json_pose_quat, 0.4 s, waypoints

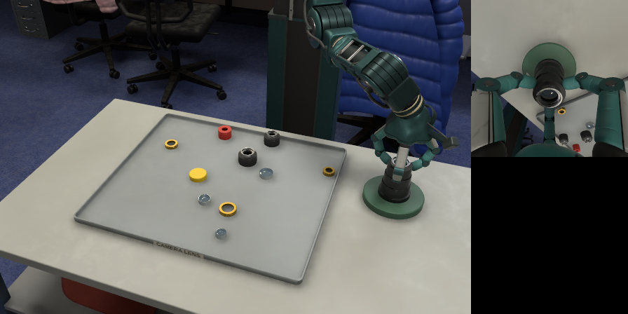R 465 336 84, 0 0 -100, 47 -88 0, 46, tips 0 -32 139, 26 15 138, -27 16 137. Base. Camera 1368 308 755, -75 -28 -60, -34 94 -1
{"arm": {"position": [0.465, 0.336, 0.084], "rotation": [0.002, 0.970, 0.244, 0.000], "gripper": 0.046, "thumb": [0.000, -0.032, 0.139], "index": [0.026, 0.015, 0.138], "middle": [-0.027, 0.016, 0.137]}, "base": [0.000, 0.000, 0.000]}

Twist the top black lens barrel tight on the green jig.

{"arm": {"position": [0.463, 0.338, 0.084], "rotation": [0.001, 0.969, -0.246, 0.001], "gripper": 0.029, "thumb": [0.000, -0.022, 0.136], "index": [0.015, 0.008, 0.131], "middle": [-0.016, 0.009, 0.132]}}
